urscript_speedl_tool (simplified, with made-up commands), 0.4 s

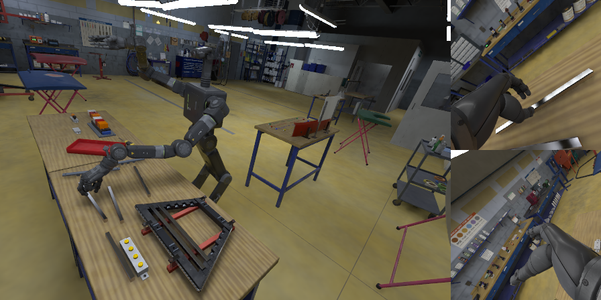R -698 56 1297, -45 11 -89, -89 1 46, 96, tips 15 -12 123, 21 106 124, 4 106 125, -13 107 122, -28 104 102. L -522 675 789, -9 99 -8, 70 12 70, 25, tips 15 -27 125, 24 -67 125, 6 -67 125, -10 -40 66, -21 -39 60. Base. Camera 1587, 7 43 90, 99 -15 0

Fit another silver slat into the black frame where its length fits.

right: speedl(in_tool([0.000, 0.001, 0.001, 0.00, 0.00, 0.00]), a=5)
right: rq_move(0)
right: set_thumb([0.000, 0.000, 0.000])
right: set_index([0.000, 0.000, 0.000])
right: set_middle([0.000, 0.000, 0.000])
right: set_ring([0.000, 0.000, 0.000])
right: set_little([0.000, 0.000, 0.000])
left: speedl(in_tool([-0.004, 0.004, 0.000, 0.00, 0.00, 0.00]), a=5)
left: rq_move(188)
left: set_thumb([0.000, 0.000, 0.000])
left: set_index([0.000, 0.000, 0.000])
left: set_middle([0.000, 0.000, 0.000])
left: set_ring([0.000, 0.000, 0.000])
left: set_little([0.000, 0.000, 0.000])
set_base([0.000, 0.000, 0.000])
